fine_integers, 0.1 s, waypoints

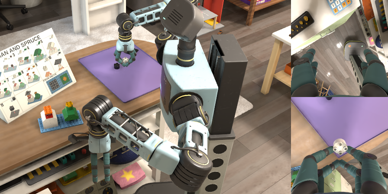R 240 -413 164, -1 0 -100, -100 4 1, 23, tips 19 -18 129, 19 21 131, -19 5 126, -19 -5 126. L 369 323 287, 0 0 -100, 0 -100 0, 112, tips 19 66 131, 19 -66 131, -19 -66 131, -19 66 131. Base. Camera 350 1160 1231, -11 -77 -63, -99 11 3
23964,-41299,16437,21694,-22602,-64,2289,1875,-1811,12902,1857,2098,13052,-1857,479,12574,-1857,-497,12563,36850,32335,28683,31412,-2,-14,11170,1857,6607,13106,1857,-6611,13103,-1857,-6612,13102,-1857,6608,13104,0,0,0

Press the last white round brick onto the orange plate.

35167,-34256,16759,25116,-18813,-18,868,1874,808,11675,1857,-2204,10379,-1857,-2006,10844,-1857,1972,10849,36847,32346,28685,31407,1,-15,11170,1857,6607,13106,1857,-6611,13103,-1857,-6612,13102,-1857,6608,13104,-17,9,1
